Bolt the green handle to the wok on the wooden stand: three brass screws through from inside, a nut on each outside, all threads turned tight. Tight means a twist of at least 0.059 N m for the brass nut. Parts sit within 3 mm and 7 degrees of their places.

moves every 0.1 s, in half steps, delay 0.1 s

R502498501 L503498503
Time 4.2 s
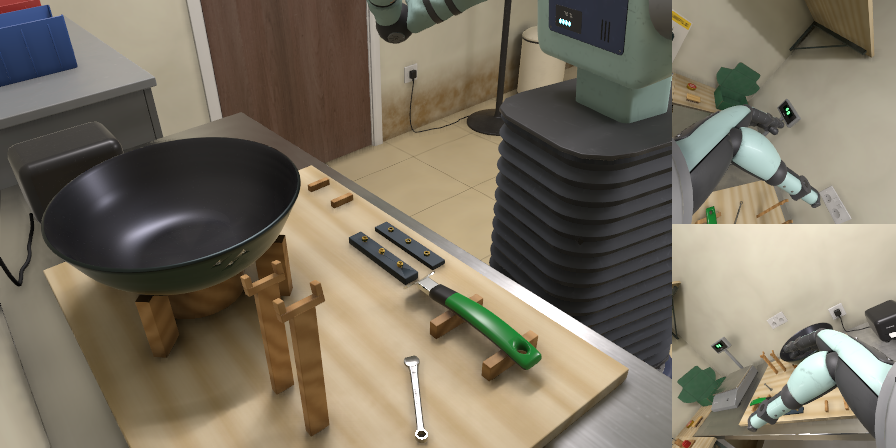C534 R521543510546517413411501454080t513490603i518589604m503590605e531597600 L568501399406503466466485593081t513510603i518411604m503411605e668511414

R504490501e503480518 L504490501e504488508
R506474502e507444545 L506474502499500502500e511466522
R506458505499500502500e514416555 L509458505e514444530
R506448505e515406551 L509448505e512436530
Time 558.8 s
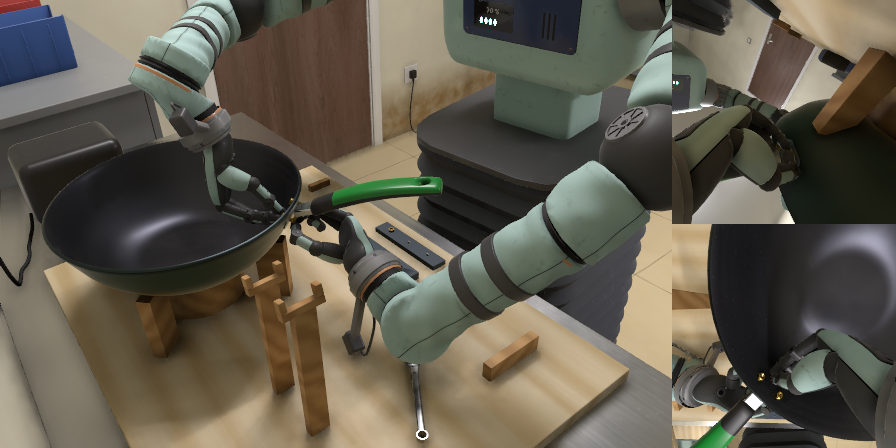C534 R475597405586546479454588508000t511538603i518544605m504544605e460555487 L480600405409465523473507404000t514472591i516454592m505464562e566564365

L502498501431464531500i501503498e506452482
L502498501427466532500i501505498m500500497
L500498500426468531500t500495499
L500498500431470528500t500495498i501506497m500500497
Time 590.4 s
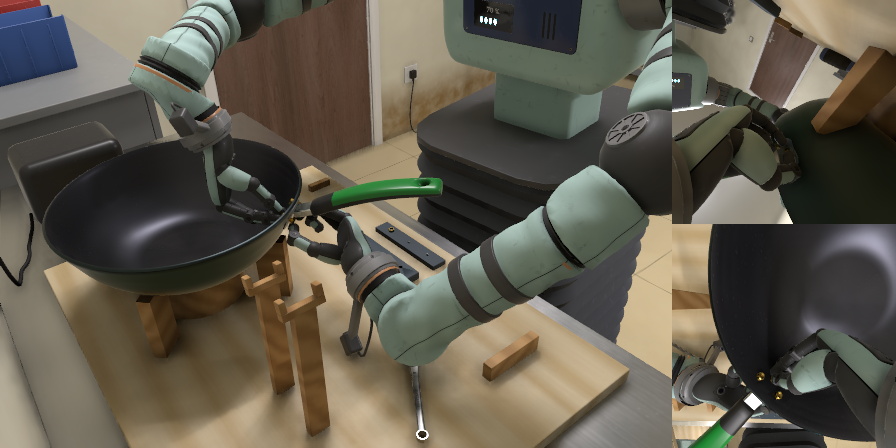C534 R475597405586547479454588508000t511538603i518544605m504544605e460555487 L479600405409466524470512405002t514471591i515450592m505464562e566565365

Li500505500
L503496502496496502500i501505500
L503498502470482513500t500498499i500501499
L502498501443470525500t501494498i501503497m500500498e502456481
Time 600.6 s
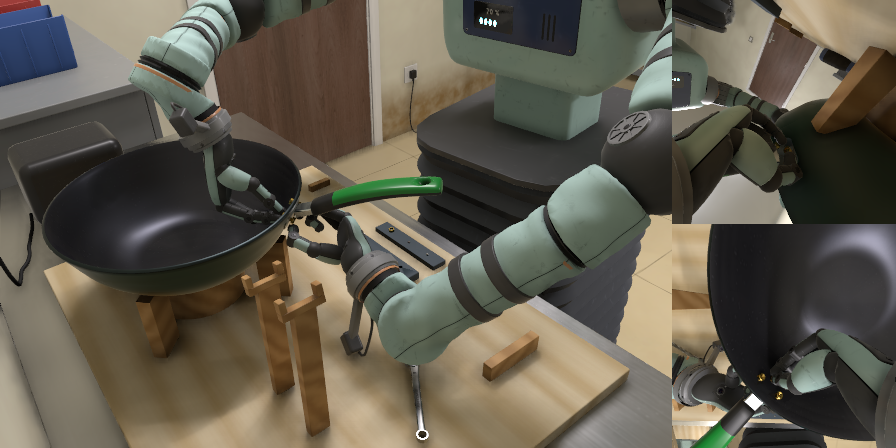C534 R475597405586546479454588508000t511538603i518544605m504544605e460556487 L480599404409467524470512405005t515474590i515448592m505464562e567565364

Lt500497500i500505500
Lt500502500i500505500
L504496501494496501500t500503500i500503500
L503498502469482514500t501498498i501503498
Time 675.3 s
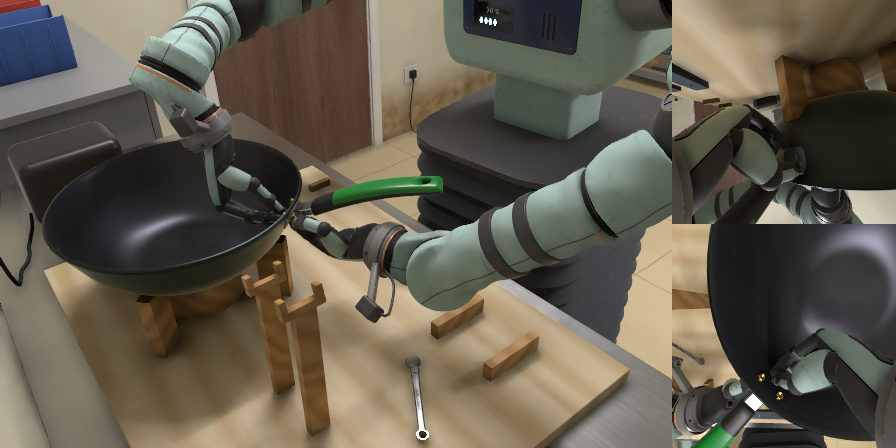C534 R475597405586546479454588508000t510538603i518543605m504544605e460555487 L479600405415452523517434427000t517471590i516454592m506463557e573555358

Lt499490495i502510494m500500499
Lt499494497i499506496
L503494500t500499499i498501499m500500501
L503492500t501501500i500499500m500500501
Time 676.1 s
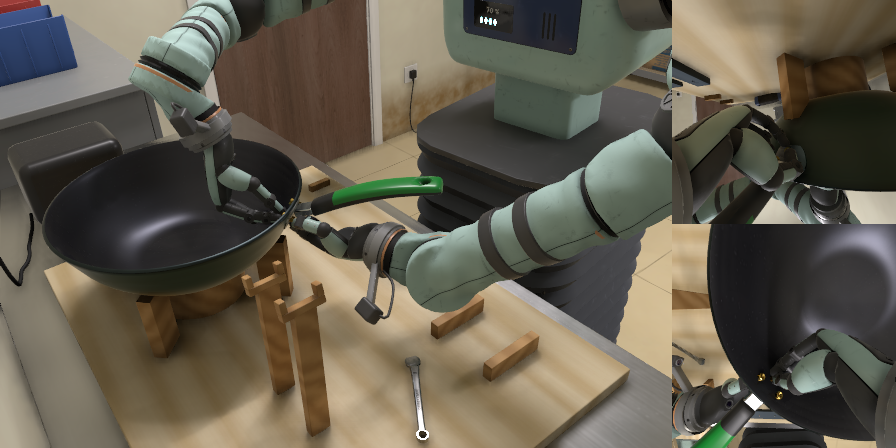C534 R475597405586547479454588508000t511538603i518543605m504544605e460555487 L479599405414453521510445417003t517473590i517452592m506463557e572555359

L503496500572534469500t500503500
L503496500572534469500t500500501
L503496500570536468500t499498500i499497500m500500501
L503496500559534472500i499498500
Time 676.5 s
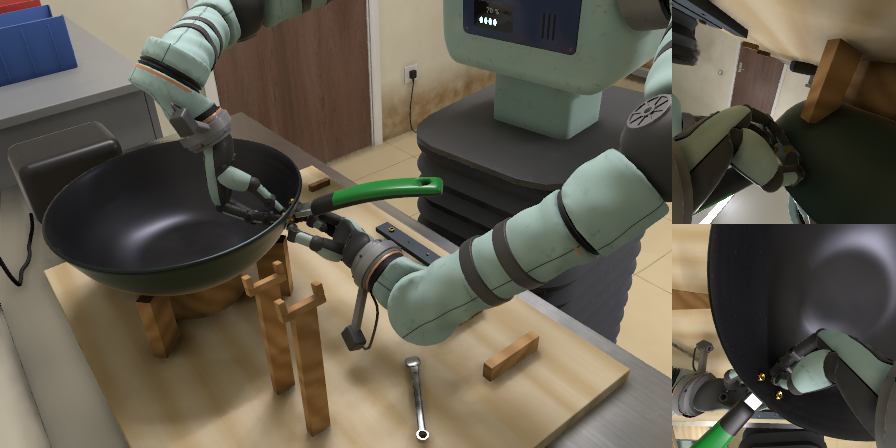C534 R475597405586547479454588508000t511538603i518543605m504544605e460555487 L479599405410462521482490402007t517475591i517449592m506463557e569560362

L504498501532518484500m500500502
Lt499499500m500500503
Li499500500
L503496500t499500500m499500502
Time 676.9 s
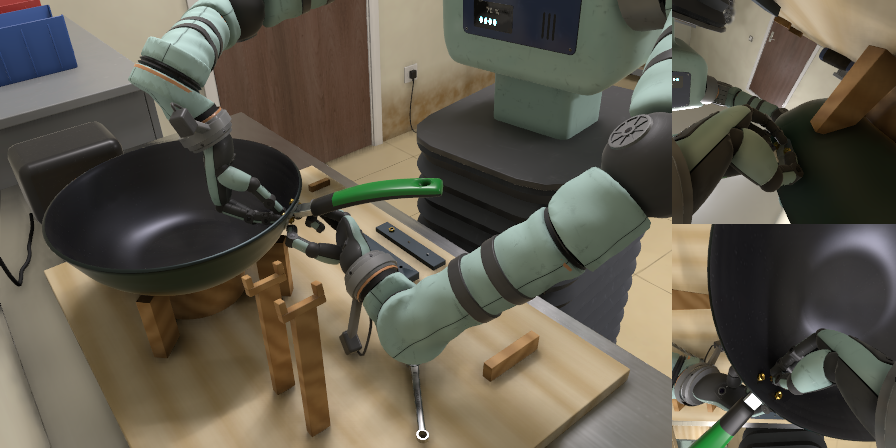C534 R475597405586547479454588508000t511538603i518543605m504544605e460555487 L479599405409466524471512405006t516474591i515447592m506463561e567566365

Lt499496500i500505500m499500502
L504496501
Li501506500
L503496502t500497500i501506500
Lt500502500i501506499
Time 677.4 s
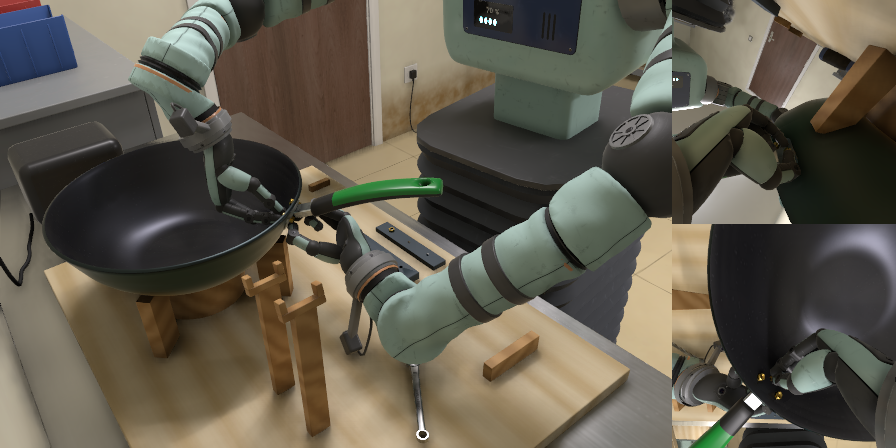C534 R475597405586546479454588508000t511538603i518543605m504544605e460555487 L479599404409466524471512405001t515471591i516452592m505463562e567566365

Lt500500499i500502499
L502496501495496504500t501492495i501507495m500500498
L503496500477488510500t501489494i501508494m500500497
L504496501462480516500t501489494
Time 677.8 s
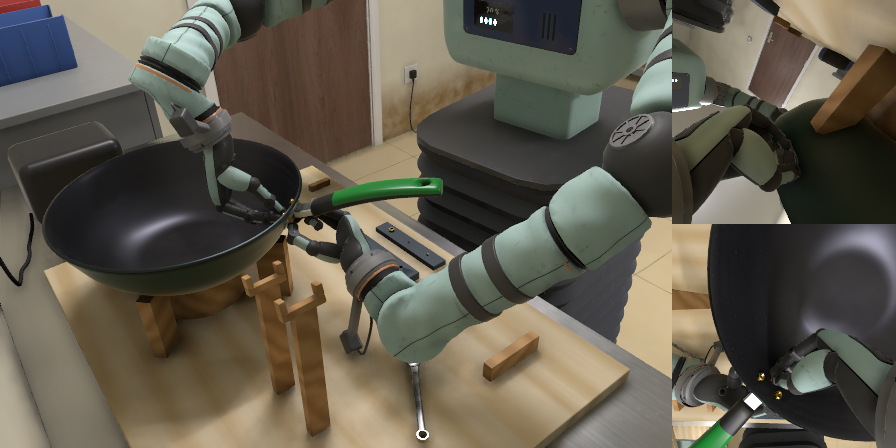C534 R475597405586546479454588508000t511538603i518543605m504544605e460555487 L479599405409465523473508404000t515472590i516455592m505463561e567564364

L503496502459478521500t501487493i502511493m500500497
L503498502459478521500t501489495i502509495
L504498501457478520500t501491496i501507496m500500497
L504496501463482515500t502489495i502508495
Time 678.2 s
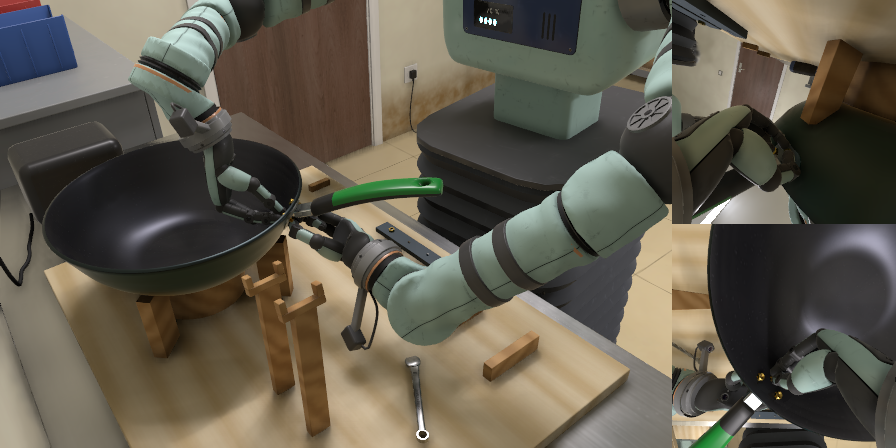C534 R475597405586546479454588508000t511538603i518543605m504544605e460555487 L479599405411459520488478403000t514471590i516455592m505463558e569560361

L504496501481492508500t501490495m500500497
L504496501495498504500t501488494i502509494
Lt501491496i500507496m500500498
Lm500500498
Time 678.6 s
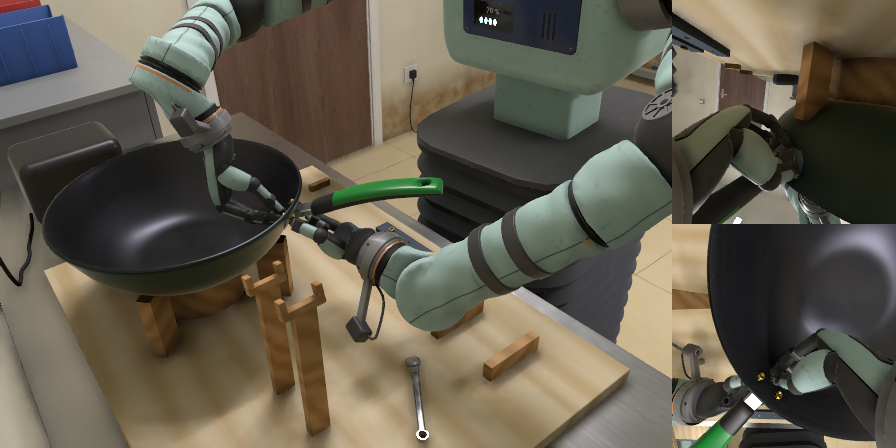C534 R475597405586547479454588508000t511538603i518543605m504544605e460555487 L479599405412456520498461408000t514470591i518455592m505463555e571558360

hold
Lt501496498i499504498
L501496498t499500500i498500500m500500501
Lt499501500i498499500
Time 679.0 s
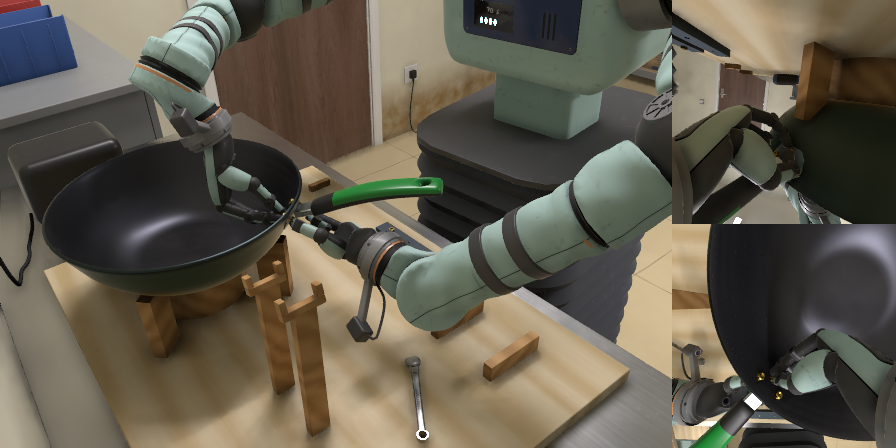C534 R475597405586547479454588508000t511538603i518543605m504544605e460555487 L479599405412456520498462408000t515470591i519455592m505463553e571558360

Lt500503500i499498500
L503494500509504494500t500503500i500497500
L503494500527514488500t500504500i499496500
L503496500538520484500t500504500i499495500
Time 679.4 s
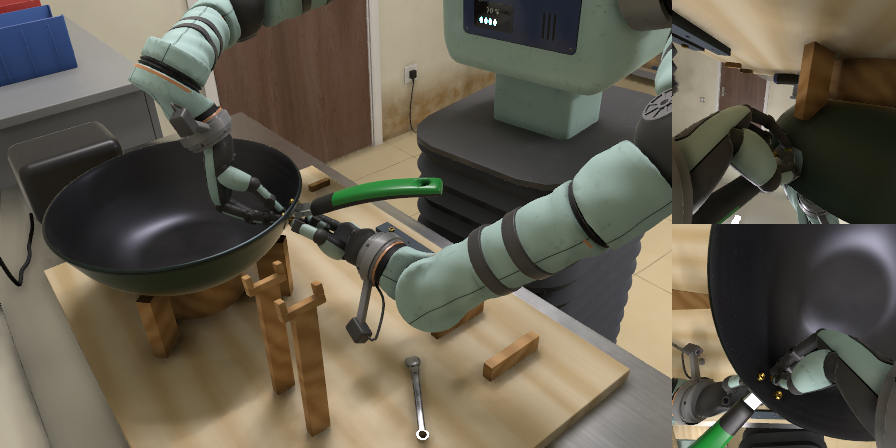C534 R475597405586547479454588508000t511538603i518543605m504544605e460555487 L479599405412457520496464407002t514472591i517453592m505463554e570558360

L503496500542522482500t500502500
L503496500543522480500t501500500i499496500m500500501
L503496500543522480500t500499500m500500503
L504498501531518486500
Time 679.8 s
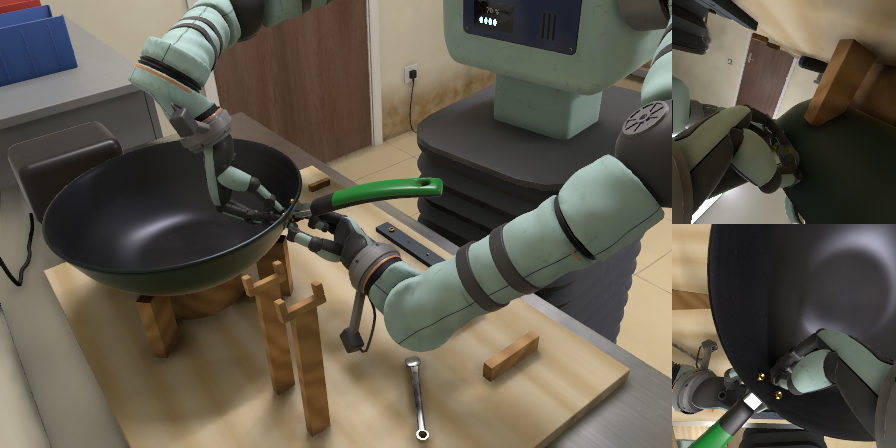C534 R475597405586547479454588508000t511538603i518543605m504544605e460555487 L479599404409464522478496403007t514475590i516448592m505463555e568563363

L504498501515508494500i499500500m500500503
Lm500500503
L503496500m500500504
hold
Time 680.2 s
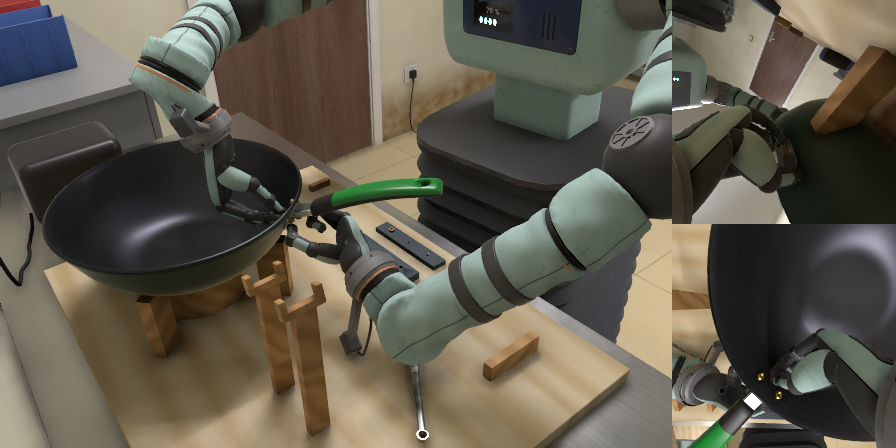C534 R475597405586547479454588508000t511538603i518543605m504544605e460555487 L479599405409466524470512405007t514474590i515447592m505463558e567566365

Lt501499500
Lm500500502
hold
hold
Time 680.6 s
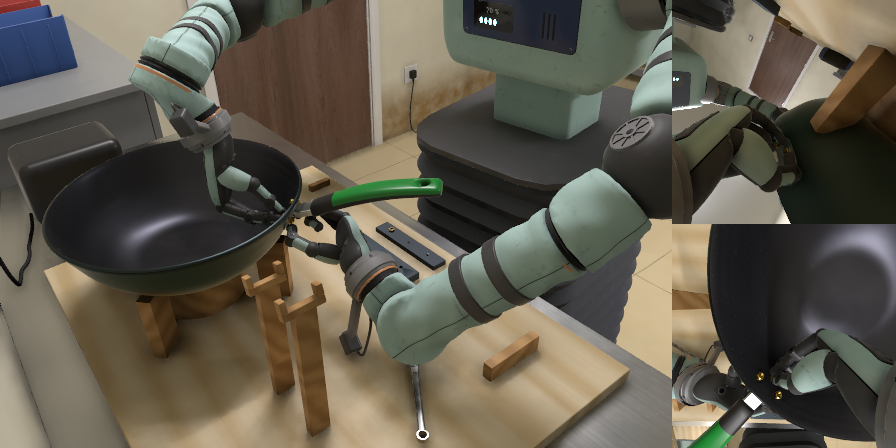C534 R475597405586547479454588508000t511538603i518543605m504544605e460555487 L479599404409466524471512405006t515474590i515447592m505463562e567566365

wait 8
Lt500501500i500501500
L504496501t500497500i501506500
L505494504
Lt500496500i501506500
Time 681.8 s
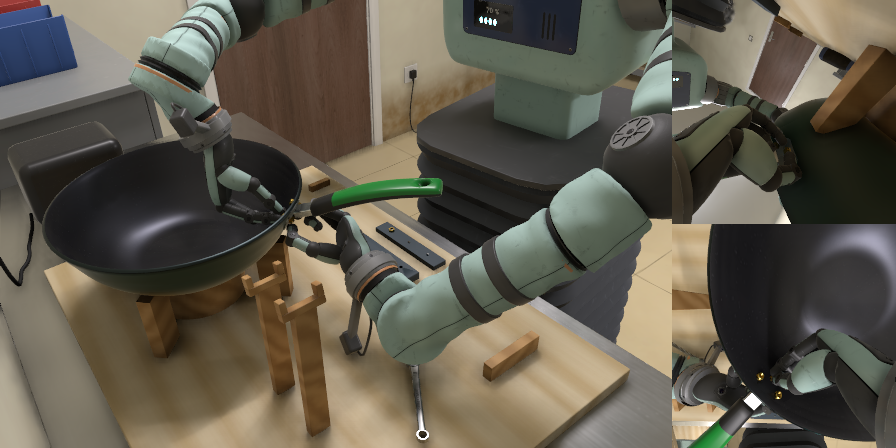C534 R475597405586547479454588508000t511538603i518543605m504544605e460555487 L479599405409466524471512405004t515473591i515450592m505463562e567566365

Lt500502500i500506499
Li500505499
L503496500495498504500t500497498i500503498m500500499
L503498500471484515500m500500498
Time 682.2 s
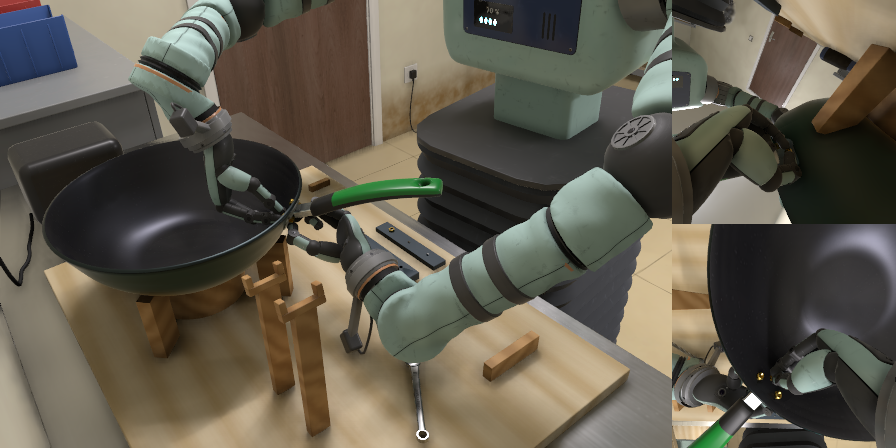C534 R475597405586547479454588508000t511538603i518543605m504544605e460555487 L479599405409466524471510405001t515473590i516455592m505463562e567565364

L502498501445468526500t500495499i501503498e505458481
L502498501431464531500t500496499i501504498m500500498
L502498501427466532500t500495499i501505498m500500498
L502498501426466531500t500495498i501506497m500500498
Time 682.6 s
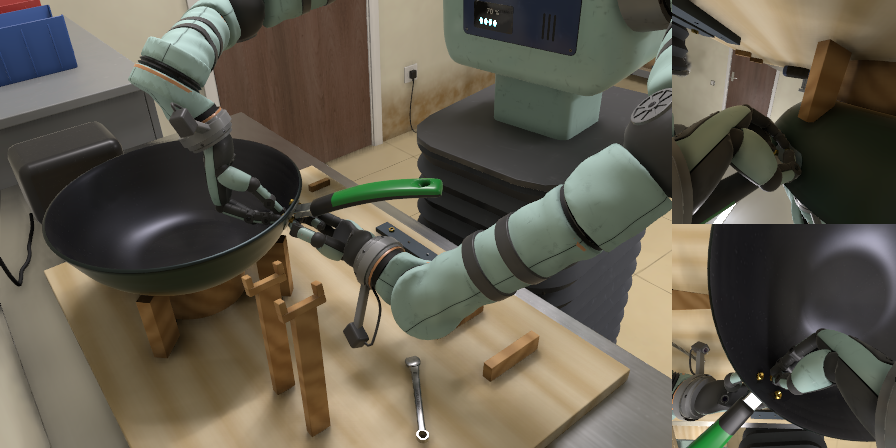C534 R475597405586547479454588508000t511538603i518543605m504544605e460556487 L479599405412456520499461408000t515471590i516454592m505463560e570557360

L502498501430470529500t500495498i501507496m500500498
L503498502457484517500t500494498
L503494502485496506500t498493497i501508495m500500498
Lt498492497
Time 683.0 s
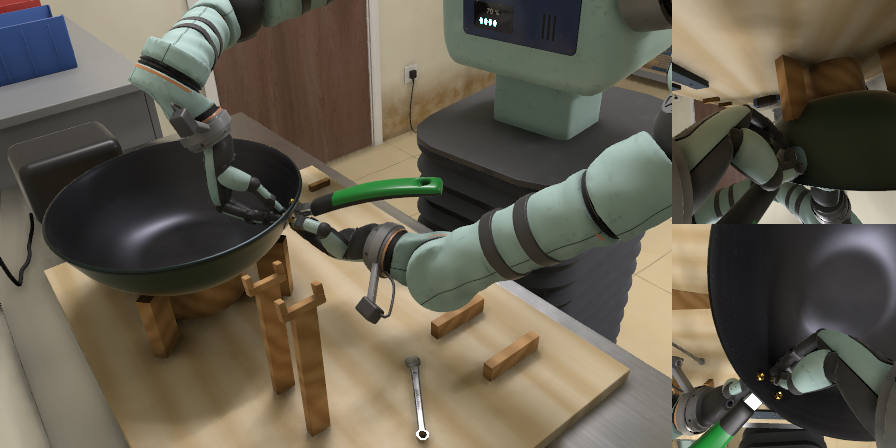C534 R475597405586546479454588508000t510538603i518543605m504544605e460556487 L479600405415452523517434427000t517471590i516455592m505463558e573556358

Lt498492496i502509494
Lt498494497i501507496
Lt499498499i500503499
L503492500t500501500i500499500m500500501
Lt500502500
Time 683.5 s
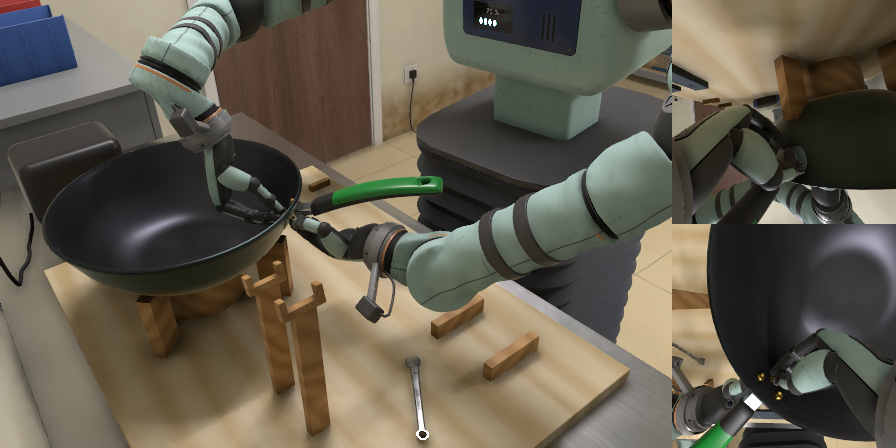C534 R475597405586546479454588508000t510538603i518543605m504544605e460555487 L479600405416452523517434427000t517471590i516455592m505463557e573556358

L502494501504500498500t500503500i500498500
L502494501530512487500t499504501i499497500
L503494500559526475500t499506501i499496500
L503494500572532469500t499506501i499496500
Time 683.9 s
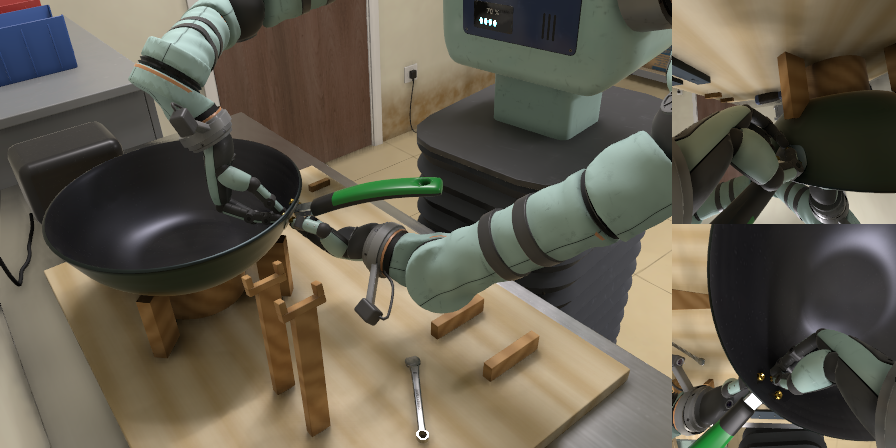C534 R475597405586547479454588508000t511538603i518543605m504544605e460555487 L479599405415453522512441420002t518472590i515452592m505463558e572555358

L503496500573534468500t499502500
L503496500570536468500t500498500i500498500
L503496500566536470500
L503498500540522480500
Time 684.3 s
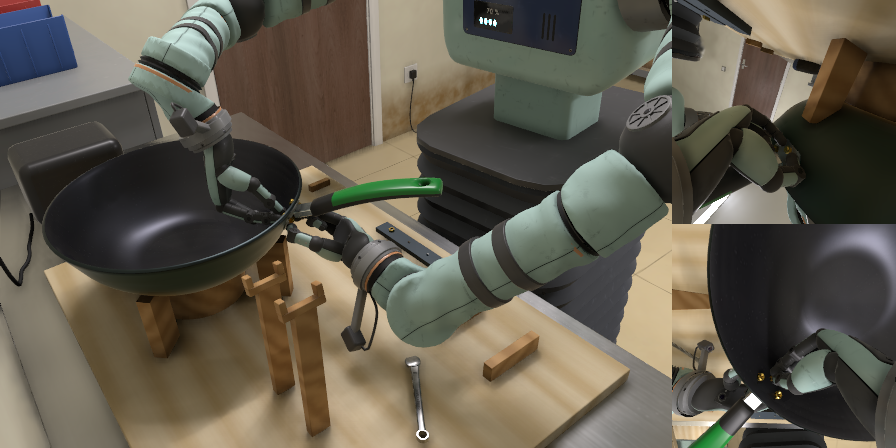C534 R475597405586547479454588508000t511538603i518543605m504544605e460556487 L479599404410463522480492402008t517476591i515449592m505463558e568562362

hold
L504496501503500500500t499499500i500499500m500500502
Lt499500500
Lt498498500i500503500m500500504
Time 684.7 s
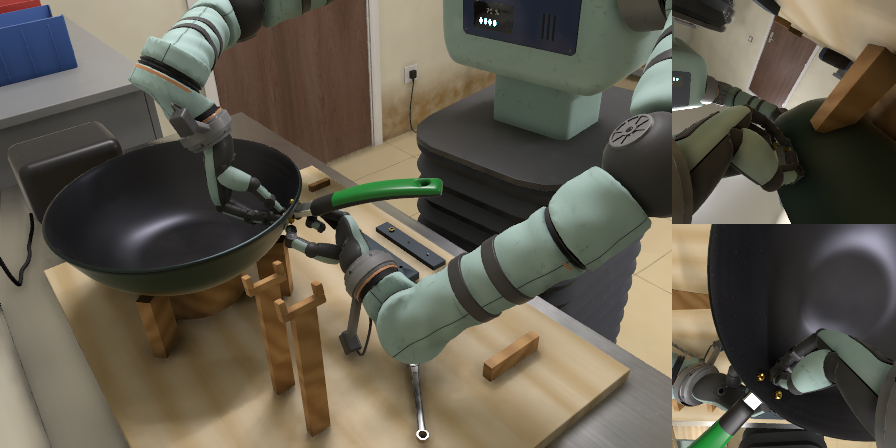C534 R475597405586547479454588508000t511538603i518543605m504544605e460556487 L479599404409466524470512405006t517474591i515448592m505463558e567565364

L504498501t498495500i500505500
hold
L503496502i500505500
L503496502t500502500i501505500m500500501
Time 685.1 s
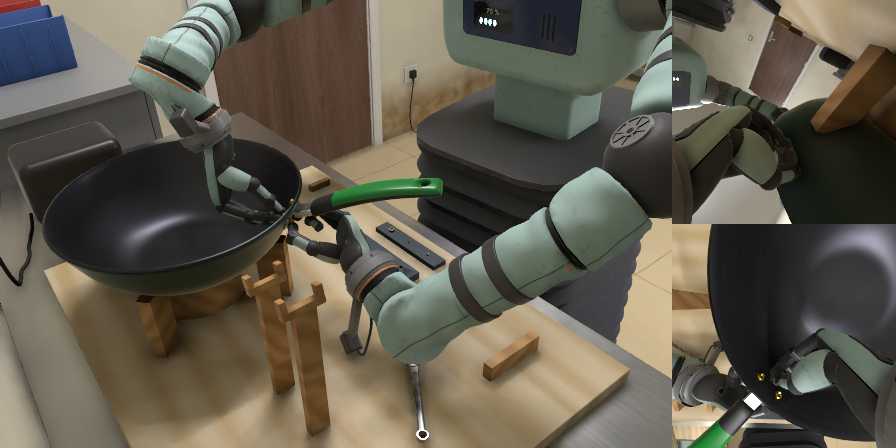C534 R475597405586547479454588508000t511538603i518543605m504544605e460556487 L479599404409466524471512405001t515471591i515451592m505463562e567566364

Li501505500
L503496502495498504500t501497498i501503498m500500499
L502496501471484515500t500495498
L502498501445468526500t500493498i500503498m500500498
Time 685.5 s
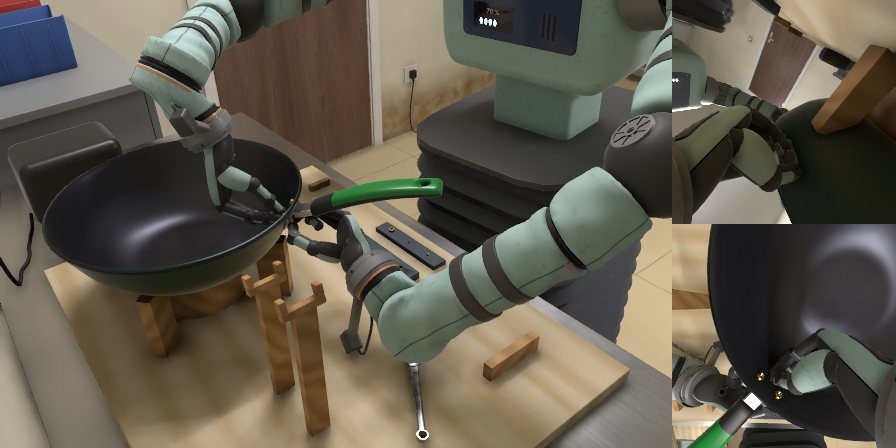C534 R475597405586547479454588508000t511538603i518543605m504544605e460556487 L479599405409466524471510405000t515472591i516455592m505463562e567565364

L502498501431464531500t500493498i500504498m500500498
L503498502427466532500t500493497i501505497m500500498e511462483
L502498501426468531500t500493497i501506497m500500498
L502498501430470529500
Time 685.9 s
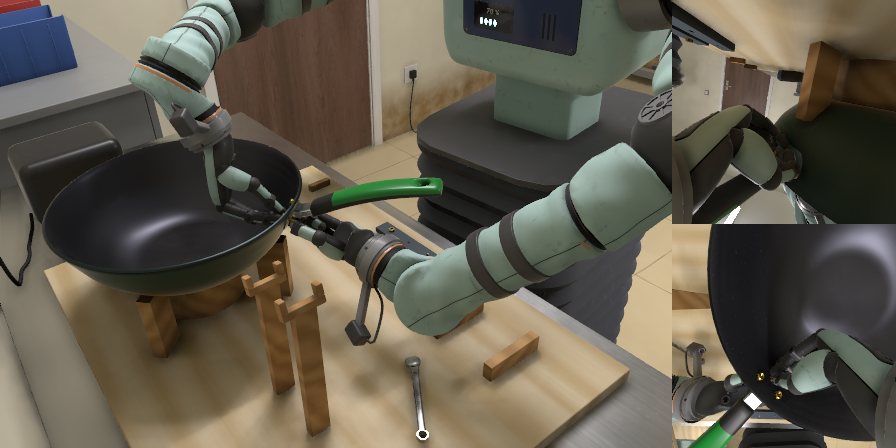C534 R475597405586547479454588508000t511538603i518543605m504544605e460556487 L479599405412456520499461408000t515471591i515454592m505463560e570557360

L503496502457482517500t500492496i501507496m500500498
L503494502485496506500
Lt499491496i502509495
Lt498490495i502509494m500500499
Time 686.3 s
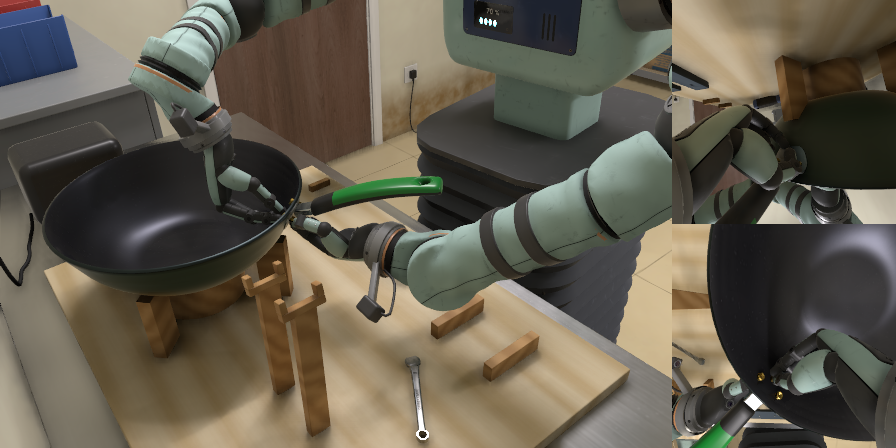C534 R475597405586546479454588508000t510538603i518543605m504544605e460556487 L479600405415452524517434427000t517470591i515454592m505463557e573555358

Lt499492497i502507496
L502494501t499497499i500503499
Lt500501500i499500500m500500501
L500494500t500502500i499499500
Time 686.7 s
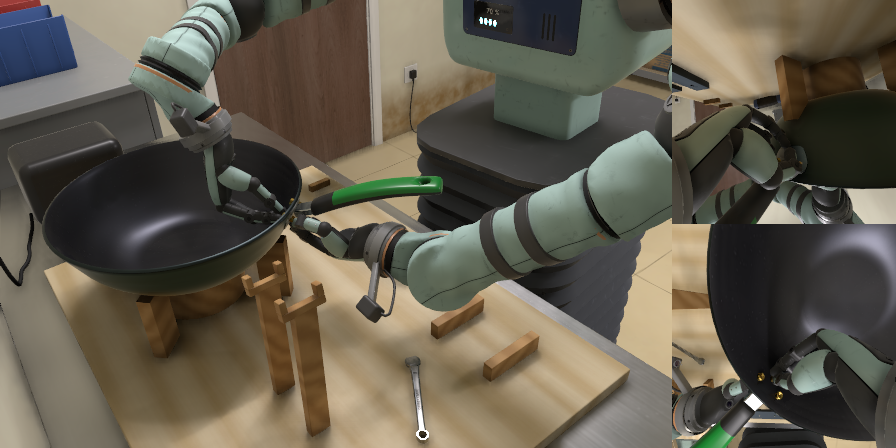C534 R475597405586547479454588508000t510538603i518543605m504544605e460556487 L480600405416452524517434427000t517470591i517454592m505463557e573555358

L500492500506500499500t500503500i500497500
L503492500531512489500t499504500i499497500
L503494500558524477500t499506500i499495500
L503494500570532471500t499506500
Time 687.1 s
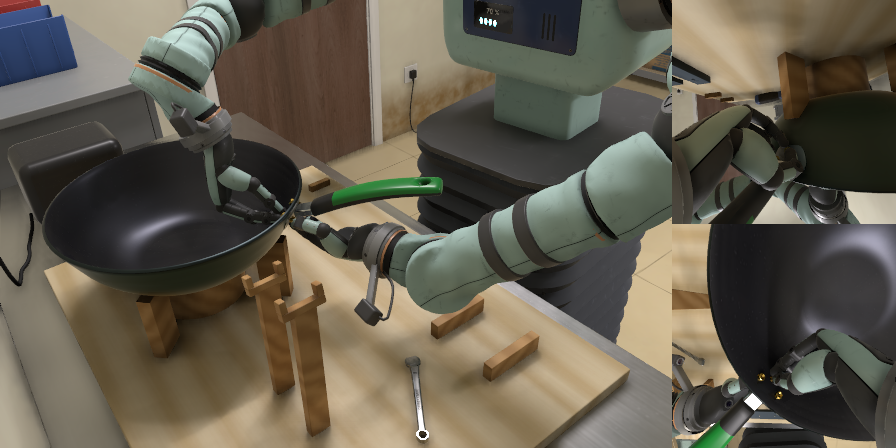C534 R475597405586547479454588508000t511538603i518543605m504544605e460556487 L479599405415452522512442420002t518472590i516452592m505463558e572556358

L503496500573536468500t500502500i499496500
L503496500571538466500t500499500
L503496500564536469500
L503496500540522480500t500498500
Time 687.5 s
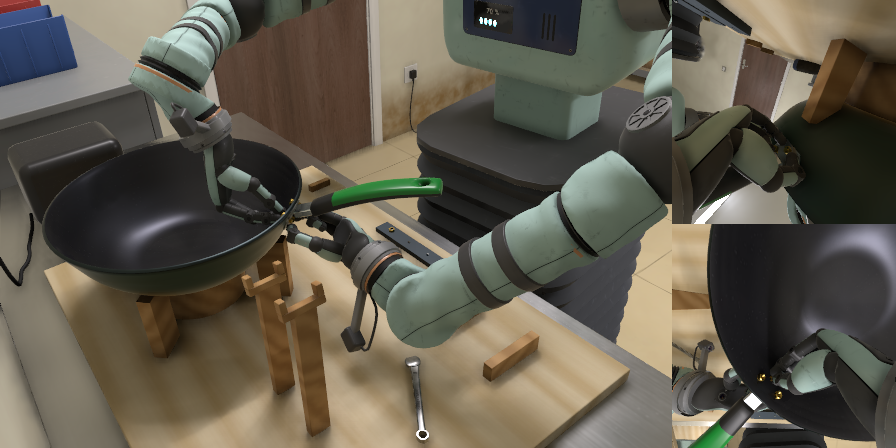C534 R475597405586547479454588508000t511538603i518543605m504544605e460556487 L479599404410463522479493402008t517476590i515448592m505463558e568562362

Li500499500m500500501
L504498501t499499500m500500502
hold
Li500501500m500500502
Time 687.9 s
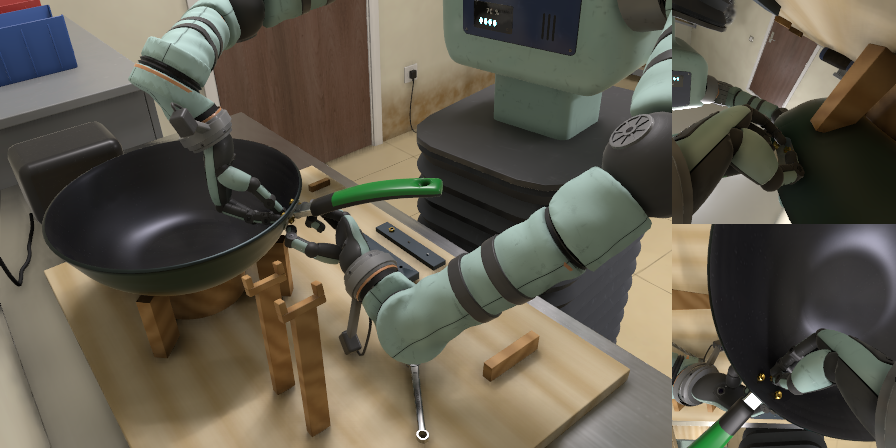C534 R475597405586547479454588508000t511538603i518543605m504544605e460556487 L479599404409467524470512405007t517474590i515447592m505463559e567566365

Lt499500500m500500502
Lt499500500m500500502
Lt499500500
Lm500500501
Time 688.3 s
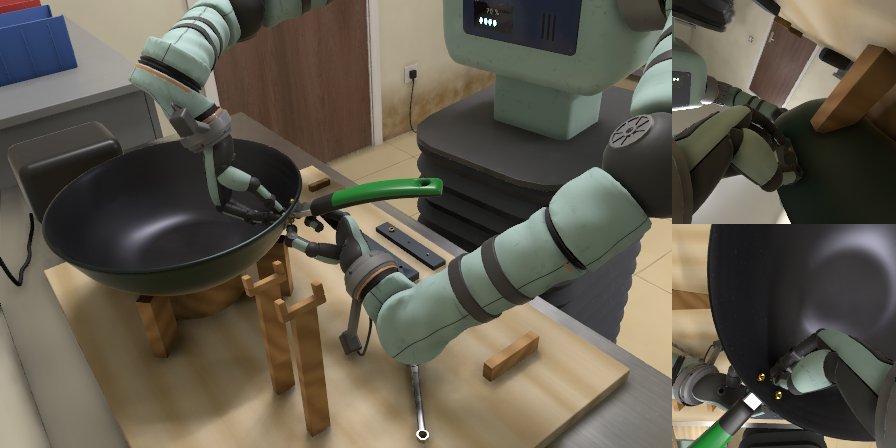C534 R475597405586547479454588508000t511538603i518543605m504544605e460556487 L479599404409467524470512405006t516474590i515447592m505463561e567566365

Lm500500501
hold
hold
hold
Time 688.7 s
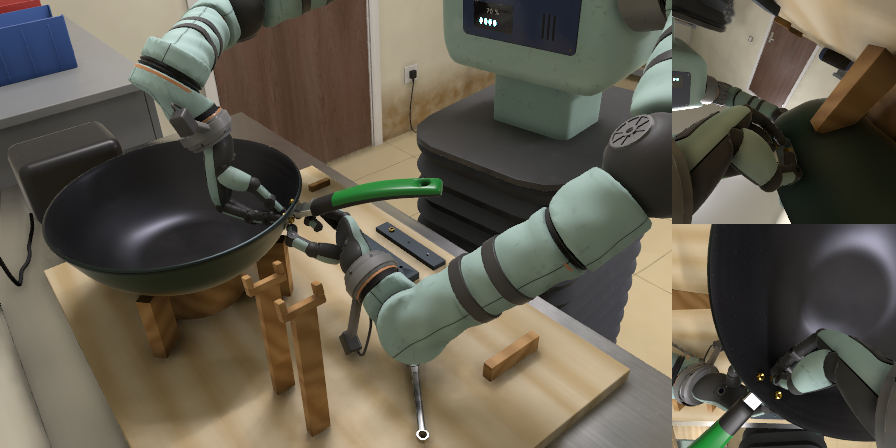C534 R475597405586547479454588508000t511538603i518543605m504544605e460556487 L479599404409467524470512405006t515474590i515447592m505464562e567566364

hold
hold
hold
hold
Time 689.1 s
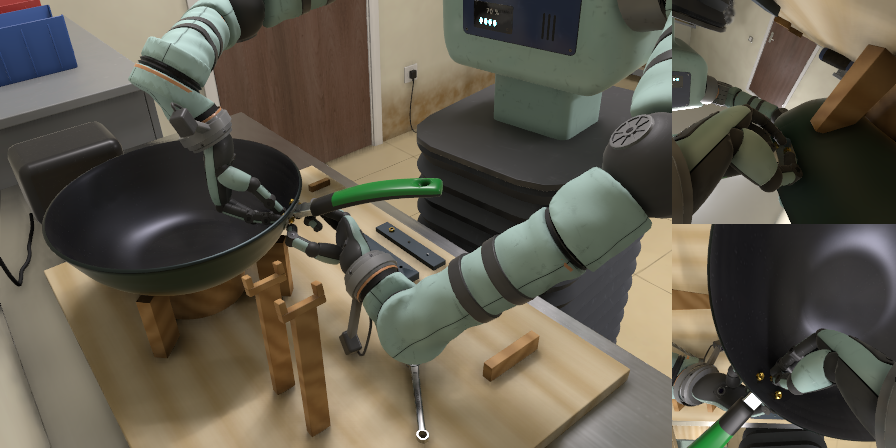C534 R475597405586547479454588508000t511538603i518543605m504544605e460556487 L479599404409467524470512405006t515474590i515447592m505464562e567566364

hold
hold
hold
hold
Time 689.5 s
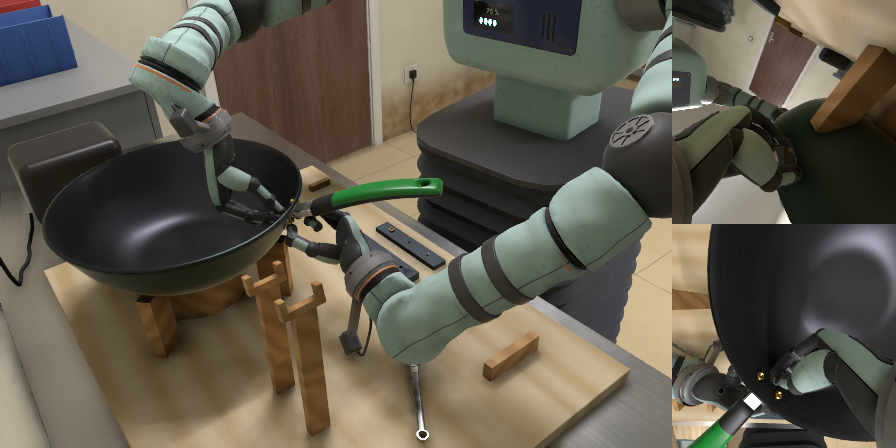C534 R475597405586547479454588508000t511538603i518543605m504544605e460556487 L479599404409467524470512405006t515474590i515447592m505464562e567566364

hold
hold
hold
hold
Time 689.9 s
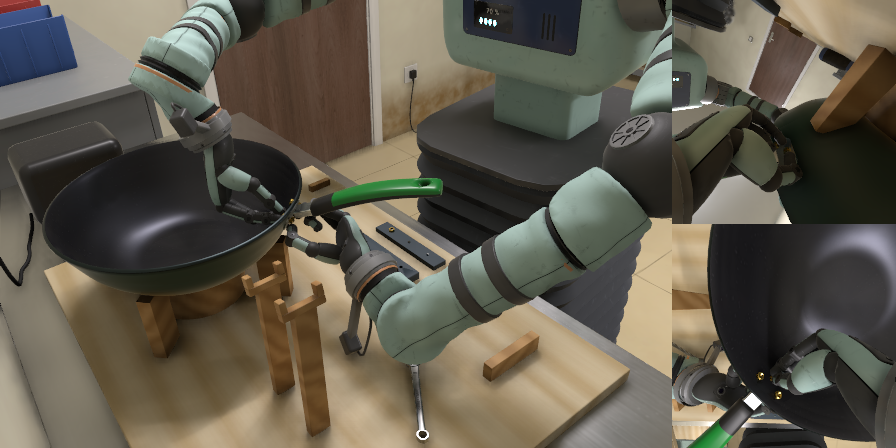C534 R475597405586547479454588508000t511538603i518543605m504544605e460556487 L479599404409467524470512405006t515474590i515447592m505464562e567566364

hold
hold
hold
hold
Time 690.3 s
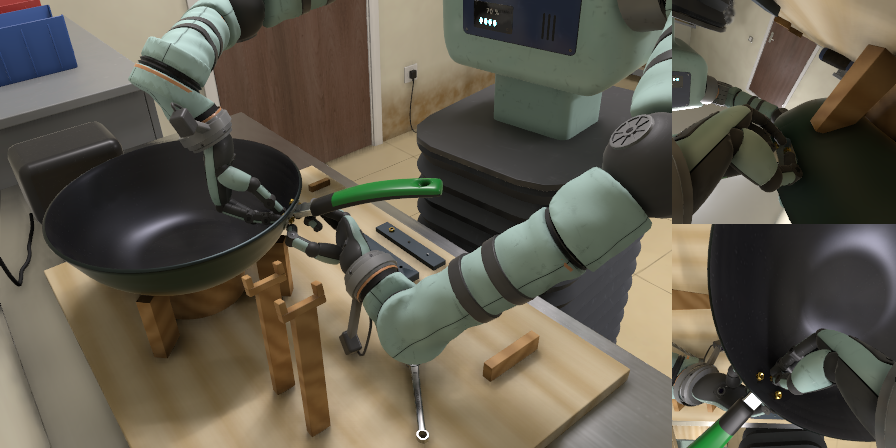C534 R475597405586547479454588508000t511538603i518543605m504544605e460556487 L479599404409467524470512405006t515474590i515447592m505464562e567566364

hold
L504496501t499499500i500502500
L505496504t500496500i501505500
Lt500496500i501505500
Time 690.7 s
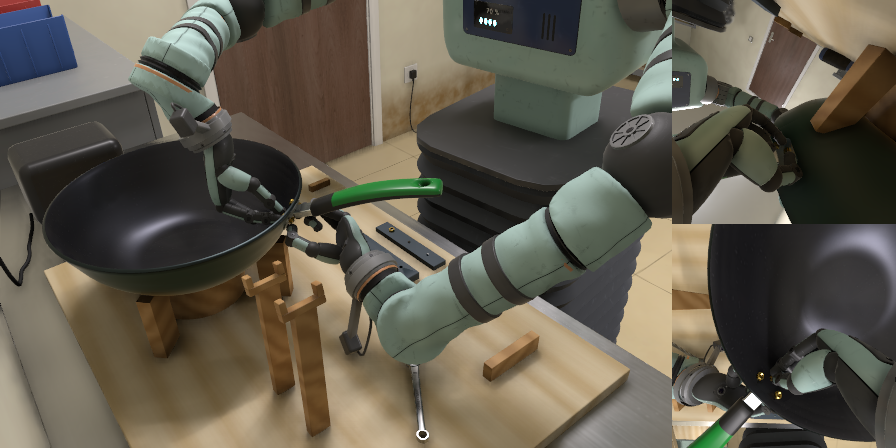C534 R475597405586547479454588508000t511538603i518543605m504544605e460556487 L479599404409467524470512405006t515474590i515448592m505464562e567566364

Lt500496500i501505500
Lt500502500i501505500
L503496500499498502500i501505500
L502496501483490509500t500498498i500503498
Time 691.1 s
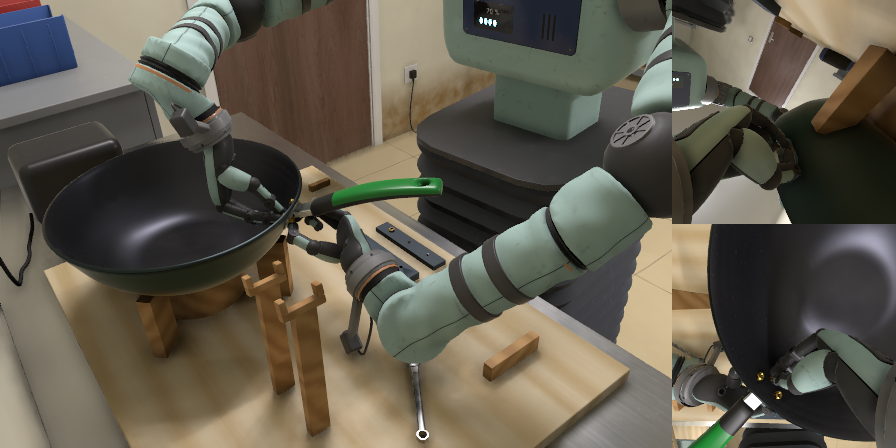C534 R475597405586547479454588508000t511538603i518543605m504544605e460556487 L479599405409466524471512405001t515472591i516454592m505463562e567565364

L502498501465480516500t500496498i500503497m500500499
L503498500460478520500t500494498i500503497m500500498
L504496501458478518500i501504498
L504498501457478520500t500494498i501505497m500500497
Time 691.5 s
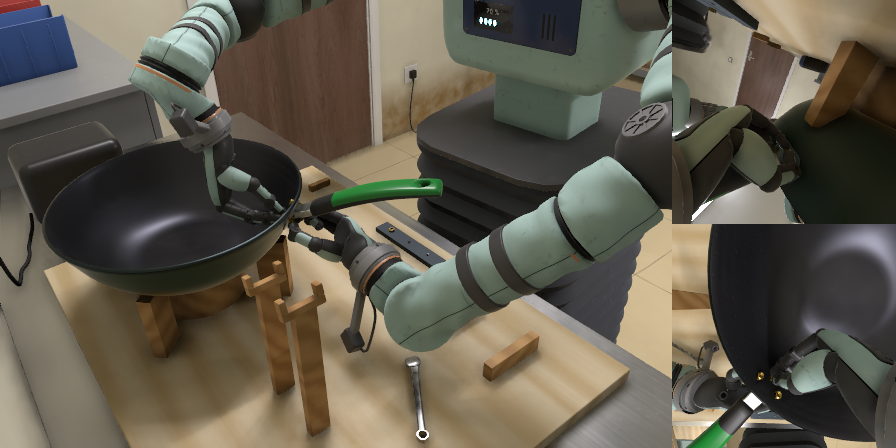C534 R475597405586547479454588508000t511538603i518543605m504544605e460556487 L479599405410462521482489402000t515472590i516455592m505463561e569562362

L503498502460482520500t500493498i501506497e502478494
L503496502474488511500t500493497i501507496m500500497
Lt500492497m500500497
Lt500492496i502508495
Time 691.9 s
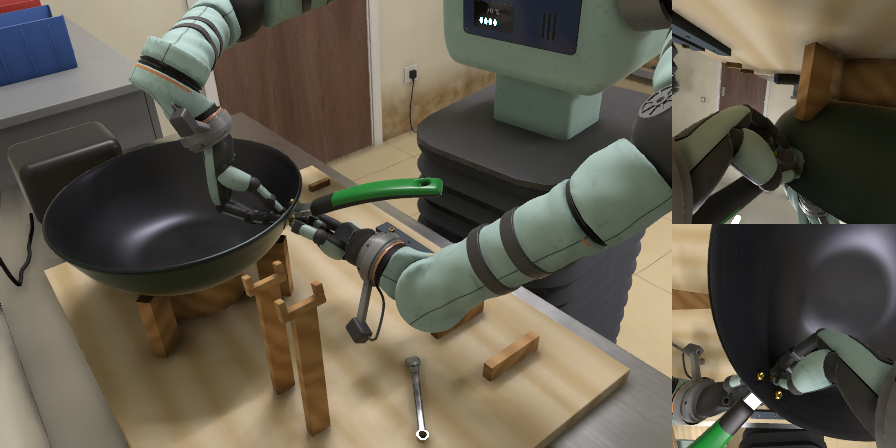C534 R475597405586547479454588508000t511538603i518543605m504544605e460555487 L479599405412457520498462408000t515471591i516454592m506463558e570557360

Lm500500497
hold
Lt500493497i499506496
L501496498t500498499i498502499m500500501
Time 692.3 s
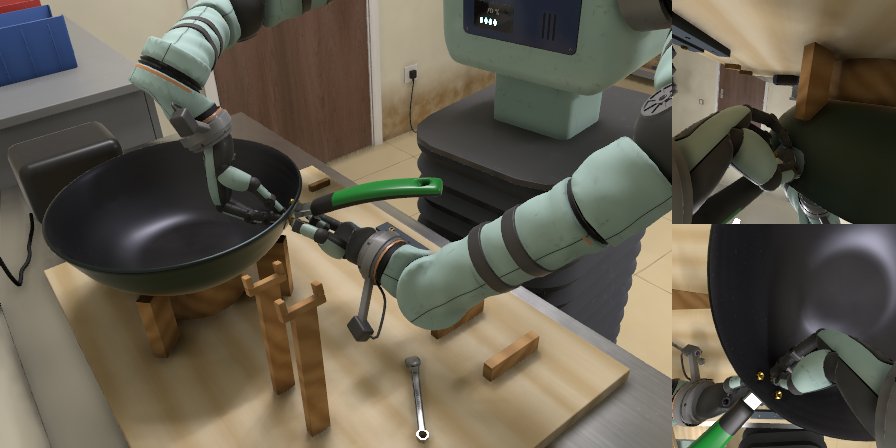C534 R475597405586547479454588508000t511538603i518543605m504544605e460555487 L479599405412457520498461408000t515471591i519455592m506463555e570557360

Lt501501500i499499500
L503494500t501502500i500498500
L503494500506502499500t500503500i500497500m500500501
L503496500522510491500t500504500i500497500
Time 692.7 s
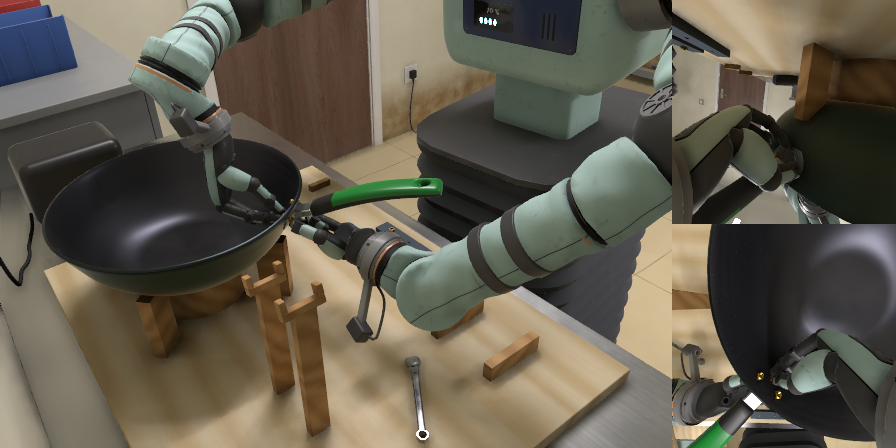C534 R475597405586547479454588508000t511538603i518543605m504544605e460555487 L479599405412457520498461408001t516472590i517454592m506463556e570557360

L503496500535518484500i500496500
L503496500540522480500t500501500i500495500m500500502
L504496501542522482500t500499500i499496500m500500503
L504496501542522482500
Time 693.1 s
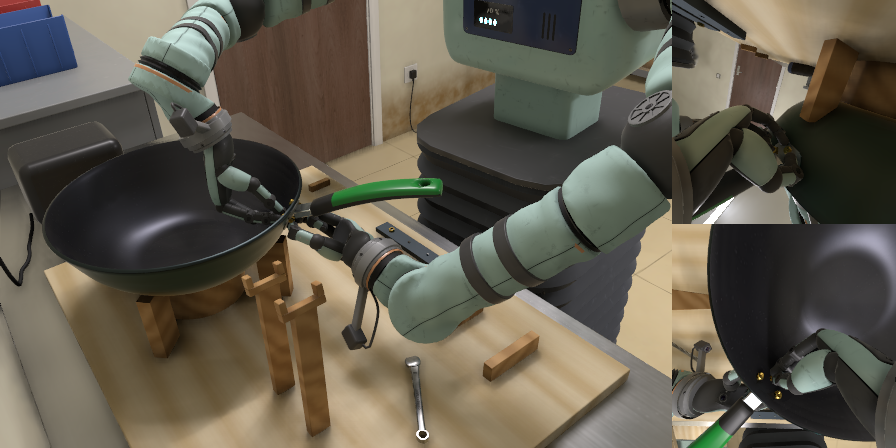C534 R475597405586547479454588508000t511538603i518543605m504544605e460555487 L479599405410462521482488402007t515475590i517449592m506463557e568561363

L504496498538520484500i499499500m500500503
L504498498523512490500i499500500
Li499500500m500500502
Lt499500500m500500502
